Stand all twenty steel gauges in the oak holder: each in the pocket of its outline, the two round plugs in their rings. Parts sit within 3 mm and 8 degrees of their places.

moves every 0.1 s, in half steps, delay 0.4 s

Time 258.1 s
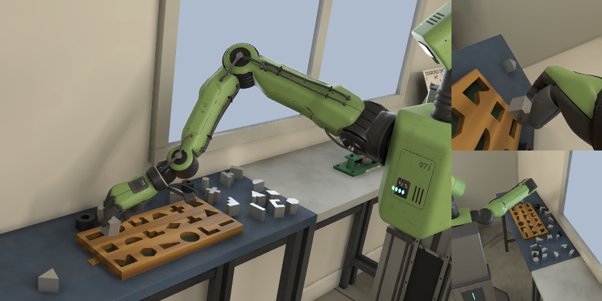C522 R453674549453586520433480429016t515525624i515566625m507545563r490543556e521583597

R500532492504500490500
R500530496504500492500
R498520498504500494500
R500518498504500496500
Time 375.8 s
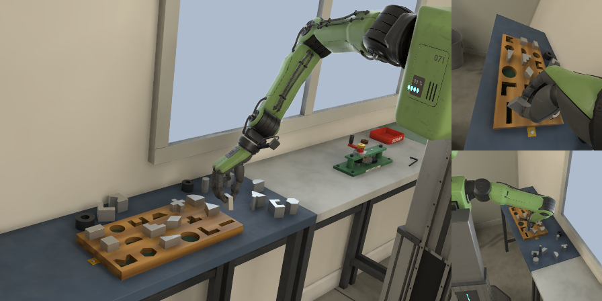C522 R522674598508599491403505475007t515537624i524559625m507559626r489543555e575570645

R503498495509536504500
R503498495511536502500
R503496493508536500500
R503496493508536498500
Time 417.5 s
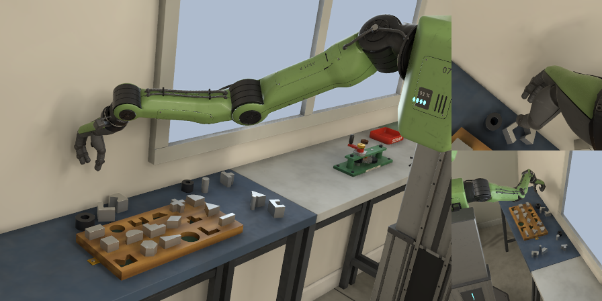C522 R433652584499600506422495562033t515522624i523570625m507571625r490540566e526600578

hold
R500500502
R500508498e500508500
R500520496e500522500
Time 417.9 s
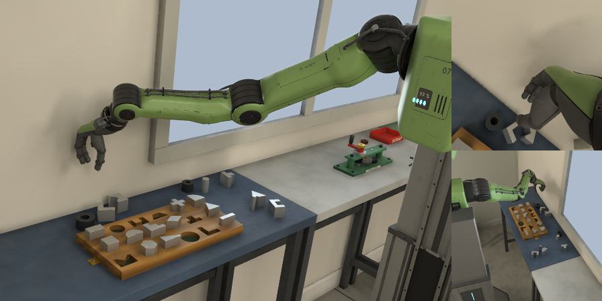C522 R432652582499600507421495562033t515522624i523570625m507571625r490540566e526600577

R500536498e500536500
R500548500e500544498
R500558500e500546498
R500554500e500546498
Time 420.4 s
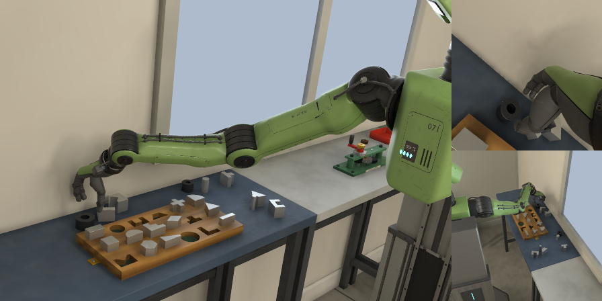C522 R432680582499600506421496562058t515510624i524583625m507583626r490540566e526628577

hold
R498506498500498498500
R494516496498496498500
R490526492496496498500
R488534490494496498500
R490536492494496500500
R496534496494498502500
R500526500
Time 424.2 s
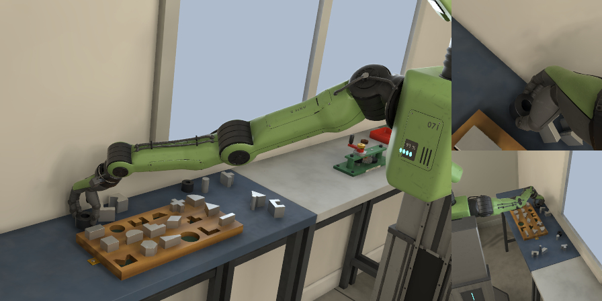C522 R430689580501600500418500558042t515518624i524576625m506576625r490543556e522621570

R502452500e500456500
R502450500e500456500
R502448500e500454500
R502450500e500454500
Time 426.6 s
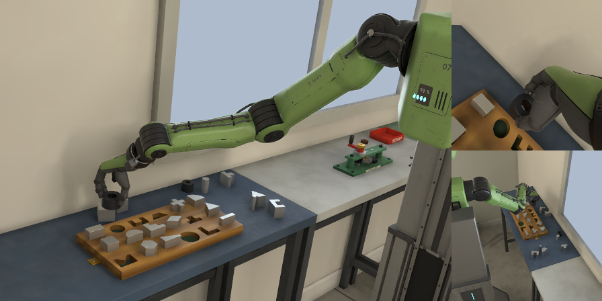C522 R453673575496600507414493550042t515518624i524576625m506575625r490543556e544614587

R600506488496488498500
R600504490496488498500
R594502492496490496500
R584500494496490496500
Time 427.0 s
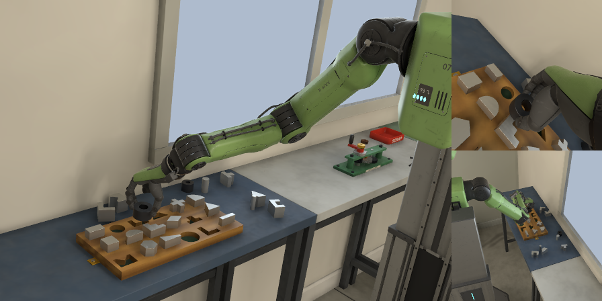C522 R474676573494600507410492543042t515518624i524576625m506575625r490543556e559616602

R566498494496492496500
R546500495496494498500
R524500495
hold
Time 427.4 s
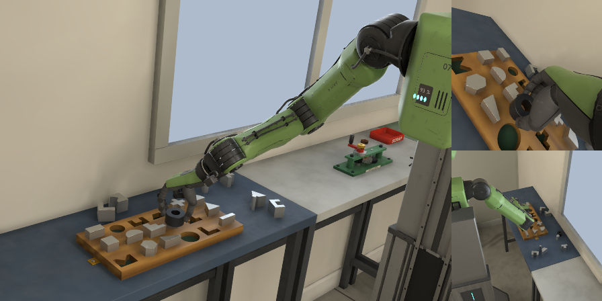C522 R493677572496600504407495536042t515518624i524576625m506575625r490543556e569612613

R502500498500500498500
Rt501529493m501486496r500501500
R502500498
R502508498
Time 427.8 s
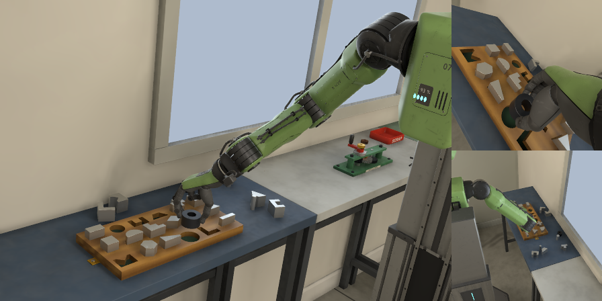C522 R499676571497600502406496533042t515518624i524576625m506575625r490543556e572610617

R502518500498500498500
R502526500496500496500
R500530498
R500526498498500496500
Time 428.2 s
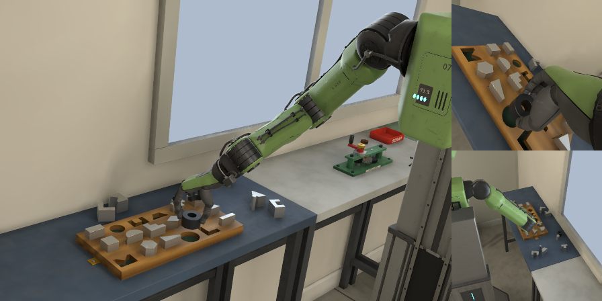C522 R500678571498600502406497533042t514518624i524575625m507576626r490543556e573611616

R500520500t504530492
R500516500498500498500
R502514500
R502508500
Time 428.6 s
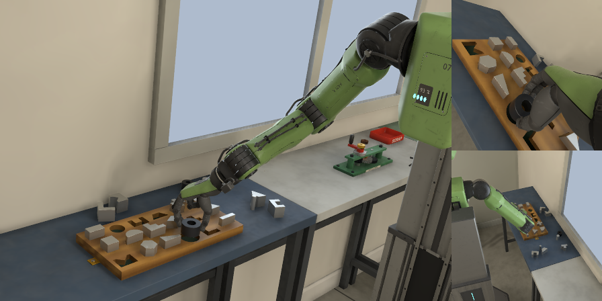C522 R500683571500600500406500533042t513518625i524575625m507576626r490543556e574613614

hold
hold
hold
R500500500
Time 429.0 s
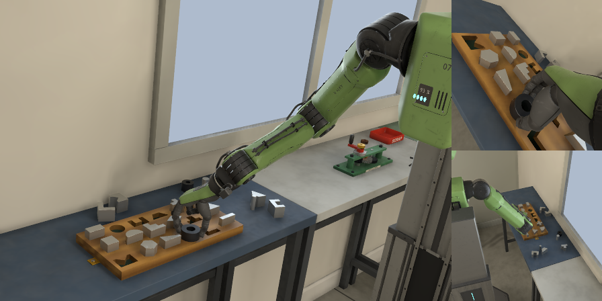C522 R500687571501600499406501533042t514518625i524575625m507576626r490543556e575616612

R500502500t505530492
R502504498
R502502498500500498500
hold
R502498498500500500500
hold
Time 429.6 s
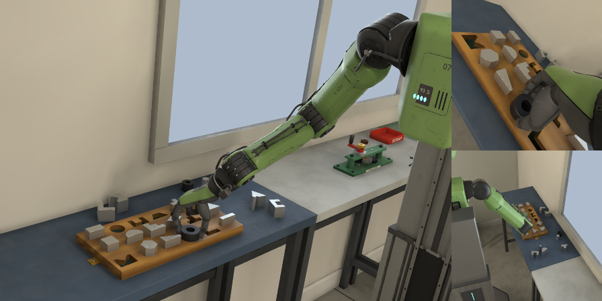C522 R499688571501600499406502533042t515518625i524575625m507575625r490543556e575616612

hold
hold
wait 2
R502498498
hold
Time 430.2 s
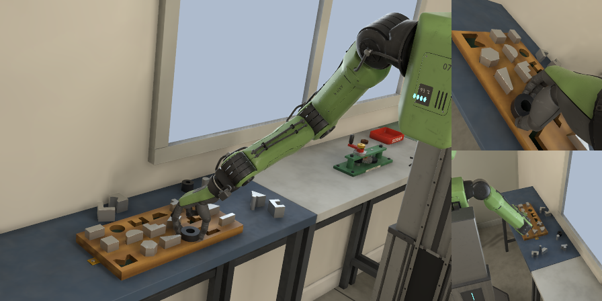C522 R500688571502600499406502534042t516518625i524575625m507575625r490543556e575616611

hold
R502500498t501515497i499492499m500493498
Rt501500500i500499500m500499500
R502500498t500499500i500501500m500502500
Rt500498500i500503500m500503500
Rt500497500i500504500m500504500
Rt500493500i500507500m500507500r500499502
Rt500495500i500504500m500507500r500499505
Rm500505500r500499505
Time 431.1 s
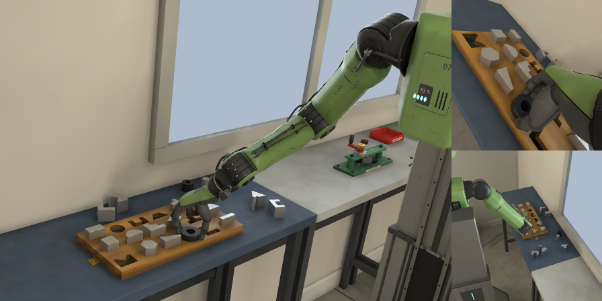C522 R500688571502600499406502534046t516516625i524577626m507577626r490543556e575616611

Rt499500500r500499505
Rm499501500r500499505
Rt500501500i499500500r500498504
Rm499500500r500499503
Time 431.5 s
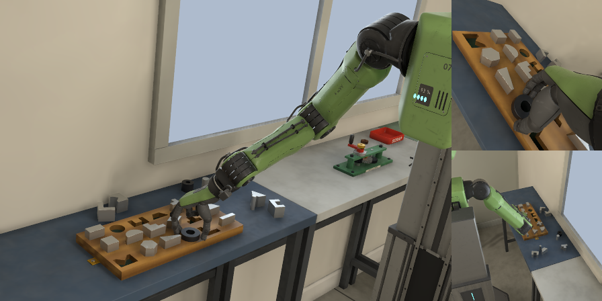C522 R500688571502600499406502533058t516510625i524583626m507584625r490542559e575616611

hold
Rm500499500
R500496500
R500486500500500502500
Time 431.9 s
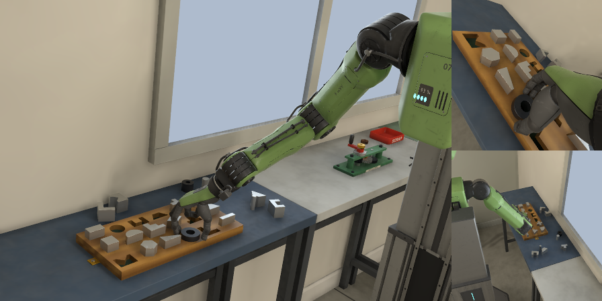C522 R500688571502600499406502533058t515511625i524583626m506585625r490540565e575616611

R498476498m500498500
R500468498502500504500
R500466498502500504500
R502472500
R500482500
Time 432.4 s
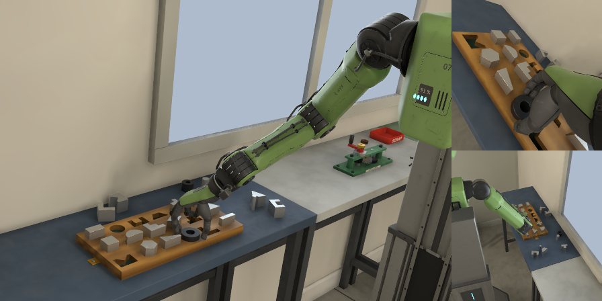C522 R500687571501600499406501533057t515511625i523583626m506584625r490541566e575616612

R500492500500500500500
R500496498500500500500
hold
hold
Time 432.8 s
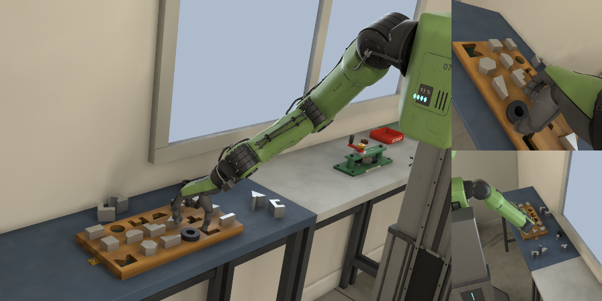C522 R500681571498600500406499534057t515511625i523583626m506583625r490541566e573613615

Ri500501500m500499500
Rt500495501i499507501m500488495
Rt500487500i496515500m499470480
Rt500480499i494519499m500465462
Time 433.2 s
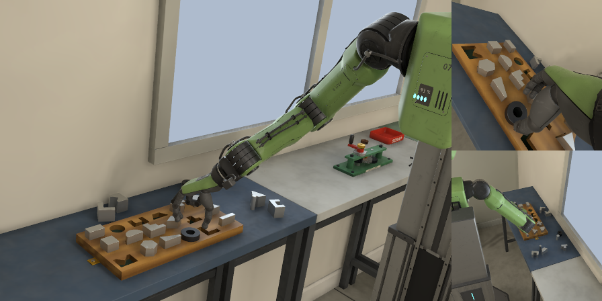C522 R500679571498600500406498534057t515511625i523583626m506583625r490541566e573612615

R500500500t500482497i494515497m501475460
Rt500489498i495508498m501490473
hold
Rm500499494
Rm500500495
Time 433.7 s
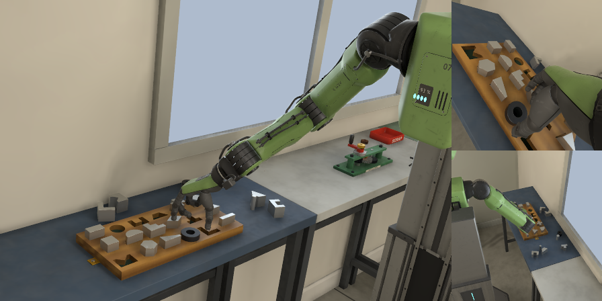C522 R500679571498600500406498534064t515495625i519600625m505548597r490541566e573612615

R498500506502498500500t500510501i500492501
R494500516504492502500t500511501i500489501
R487502530506482504500t500513501i500488501
R481502544510474506500t500512500i500487500
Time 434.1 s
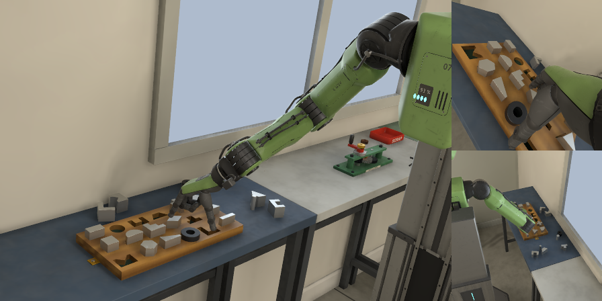C522 R500679571498600500406498534071t515488623i515605624m506543577r490541566e573612615

R475502555512470506500t500513500i500487500
R473500559512466506500t500512500i500488500
R472500563514464504500t500505500i500496500
R472498565514464502500t501513499i501488499m500500498r500500498
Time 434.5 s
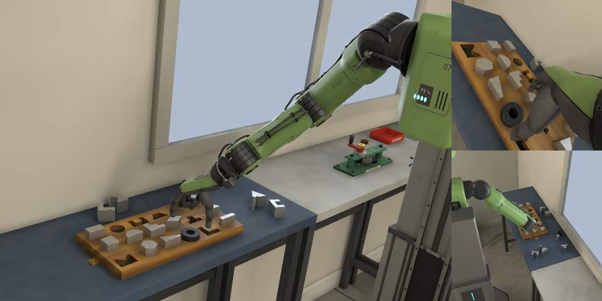C522 R498680575496600504403495525052t515501624i515593625m506544574r490541566e571607620

R470500567512464502500t500503500i500498500m500500501r500499500
R470500567512464500500t499500500i500498500m500500501
R474500569514464500500t499497500i499503500r500500501
R478502571514464498500i500501500
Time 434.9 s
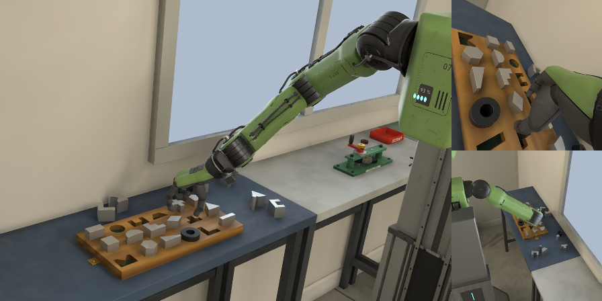C522 R492680589491599512400491499034t515513624i515580625m506544574r490541566e566594628

R482502574512462498500
R486502576510462498500
R492500580512464500500
R500500584512464500500
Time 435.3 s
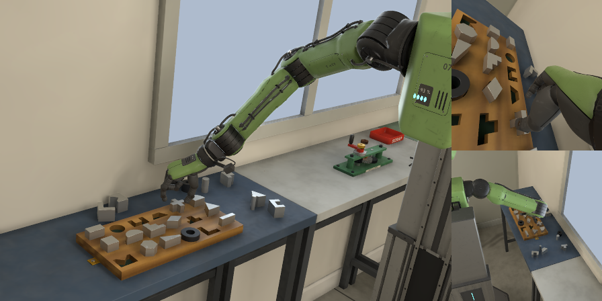C522 R486680604487597518404493472030t515515624i515577625m506544574r490540566e560583631

R508498586512464502500
R518498590512464504500
R528500589512466504500
R536502587514470506500
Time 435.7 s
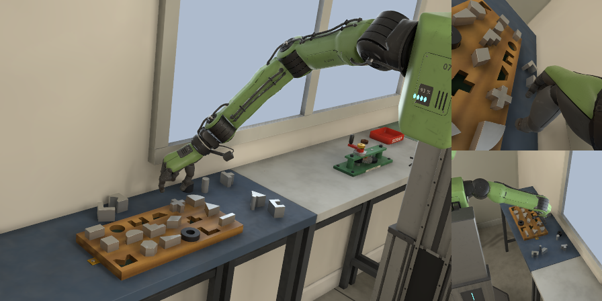C522 R483680618484596522414497449030t515515624i515578625m506544574r490540566e558580631

R538504577512476508500
R531506557510484508500
R521504531506492504500
R508502512504496502500
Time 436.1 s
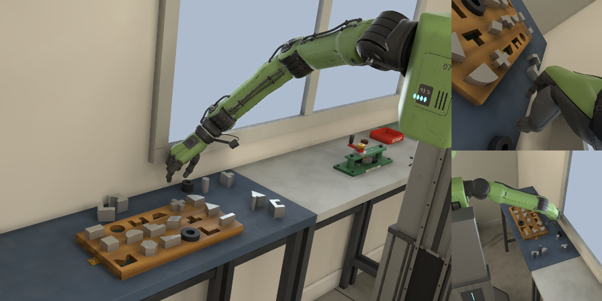C522 R487680640474593526432502426030t515515624i515578625m506544574r490540566e561582632

R502500502
hold
hold
hold
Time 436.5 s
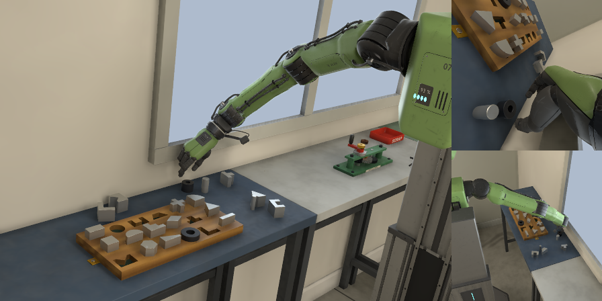C522 R492681651468590528441504420030t515515624i515578625m506544574r490540566e564585632

hold
R500498500
hold
R500498500
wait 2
R500502498496508498500
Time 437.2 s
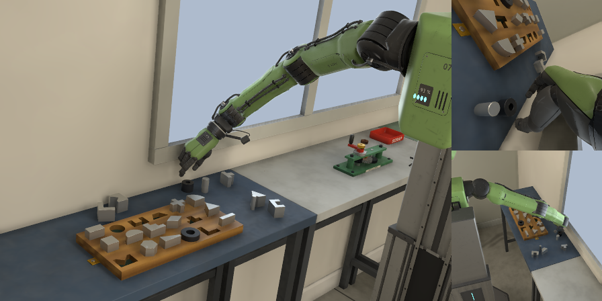C522 R492681651467590528441504419030t515515624i515578625m506544574r490540566e564585632

R502508498494516498500
R502522496496520502500
R502536494500520504500
R504540496502514508500
R502536498502508510500
R500526500504504508500
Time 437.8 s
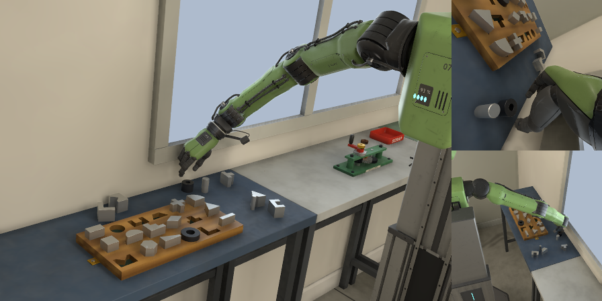C522 R492682651470591528437503423030t515515624i515578625m506544574r490540566e564585631

R500518498504502506500
R502510498
hold
hold
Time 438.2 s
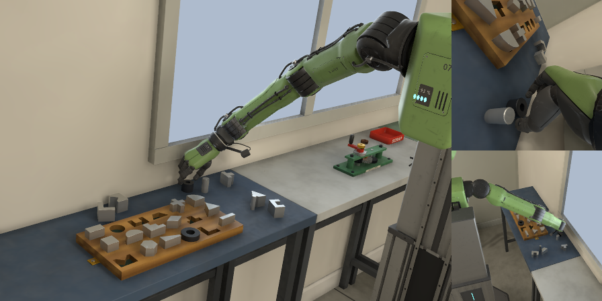C522 R493689650469590532429500430030t515515624i515578625m506544574r490540566e566593628

Rt500504500i499496500
Rt500505500
R500498500t500505500i500496500
Rt500504500i500496500
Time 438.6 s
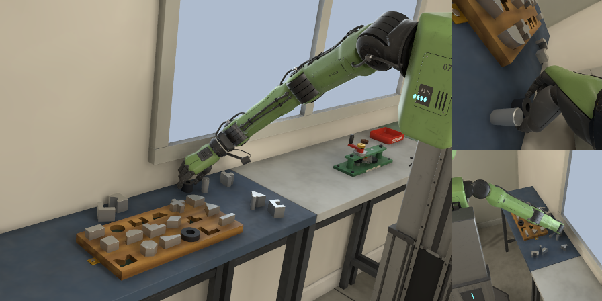C522 R493692650467588533428499430030t515515624i515578625m506544574r490540566e567597626

Rt500504500i500496500
Ri500496500
Rt500499500i500496500
Rt500503499
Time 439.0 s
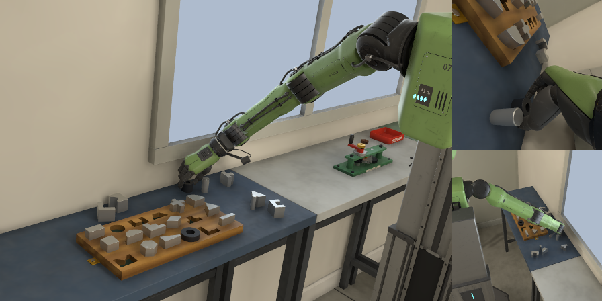C522 R493692650467588533428499430023t515520624i515574625m506544574r490540566e567597626

Rt501511498i501490498m500500497r500500498
Rt502519496i502484496r500500497
Rt501519496i502483496m500500497
Rt501519495i502482495m500500497r500500497
Rm500500497r500500497
Rm500500497
Rm500500497r500500497
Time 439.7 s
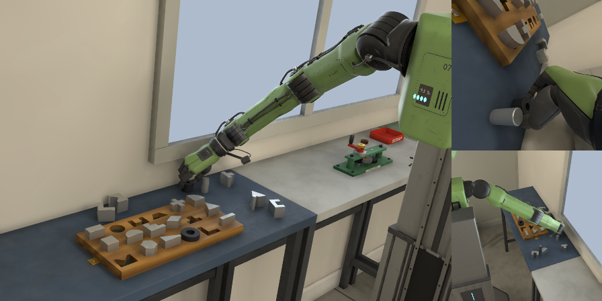C522 R493692650467588533428499430019t515523624i515570625m506544572r490540564e567597626

hold
Rt501518496i503481495m500500497r500501497
hold
R500496500m500500497r500501498
R500484500498500496500
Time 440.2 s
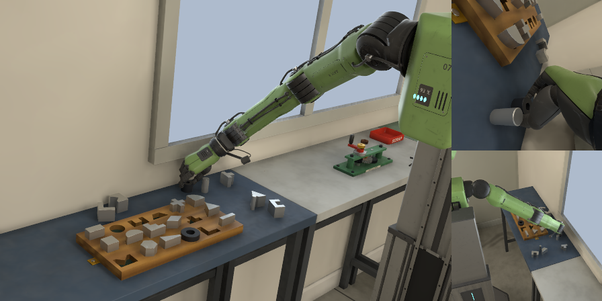C522 R493692650467588533428499430018t515524624i514570625m506544567r490540559e567597626

R498470500496498492500
R498454502496488492500i503482495m500501499r500501499
R498446502496480492500
R498442502500480488500
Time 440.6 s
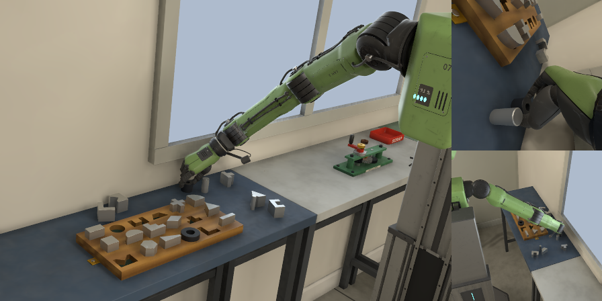C522 R493691650468589533428500430018t515523624i515570625m506544564r490542557e567595627

R500446496504484480500
R509464474499492474500
R519484450493500470500
R527490439485504470500
